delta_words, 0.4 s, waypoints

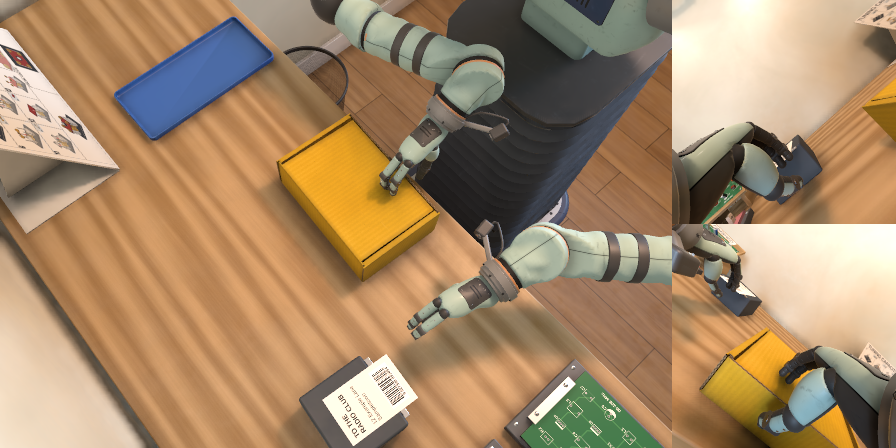R 104 902 464, -16 96 -23, -80 -26 -54, 50, tips 12 8 104, 18 71 105, 3 70 105. L 115 897 225, -55 79 -26, 63 61 49, 21, tips 13 -23 104, 18 -56 105, 3 -56 105. Base. Camera 979, -1 92 40, 100 1 0

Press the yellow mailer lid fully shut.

R down 2 tipaway 0 open 1t500501500i500500500m500500501 L right 7 up 32 near 46 tipnear 12 ccw 3 tipleft 7 close 1t500500501i500500500m500499501 B500500500
